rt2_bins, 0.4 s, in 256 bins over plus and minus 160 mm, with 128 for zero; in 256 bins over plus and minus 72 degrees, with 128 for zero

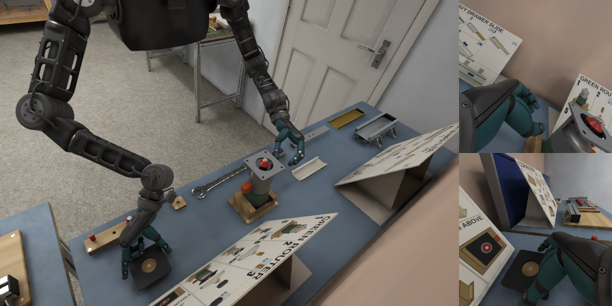R 600 -364 30, 58 -1 -81, 0 -100 1, 72, tips 15 -12 123, 15 106 124, 6 43 74, -10 40 66. L 590 114 153, 45 -76 -47, -86 -51 -1, 30, tips 15 -24 125, 21 -69 125, 4 -69 125, -12 -70 122. Camera 890 -379 695, -54 46 -71, 58 81 9

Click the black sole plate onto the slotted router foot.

0 129 128 128 129 127 128 95 128 135 129 127 120 129 128 128 128 128 128 128 128 128 128 128 128 128 175 128 128 128 128 128 128 128 128 128 128 128 128
